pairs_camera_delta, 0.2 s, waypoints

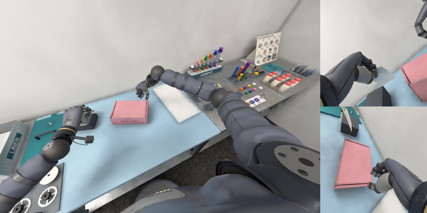R -106 -58 693, 2 66 75, -89 -33 31, 25, tips 15 27 125, 21 67 126, 4 67 126, -12 67 122, -28 69 109. L -378 28 565, -8 -13 99, 5 99 13, 0, tips 16 -40 123, 21 -51 125, 4 -51 126, -12 -48 121, -28 -49 109. Base. Head -19 50. Camera 1507, 0 -65 -76

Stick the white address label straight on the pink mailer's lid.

R: position x=+1 y=+0 z=-1 grip=+1 thumb thumb_x=+0 thumb_y=+1 thumb_z=+0 index index_x=+0 index_y=-1 index_z=+0 middle middle_x=+0 middle_y=-1 middle_z=+0 ring ring_x=+0 ring_y=+0 ring_z=+0 little little_x=+0 little_y=+0 little_z=+0 | L: position x=+46 y=-23 z=+20 rotation rx=+1.0 ry=+0.2 rz=+1.7 thumb thumb_x=+1 thumb_y=-10 thumb_z=-4 index index_x=-1 index_y=+6 index_z=-2 middle middle_x=+0 middle_y=+4 middle_z=-2 ring ring_x=+0 ring_y=+0 ring_z=+0 | base forward=+0 left=+0 turn_left=+0.0 | head pan=+0.1 tilt=+0.0
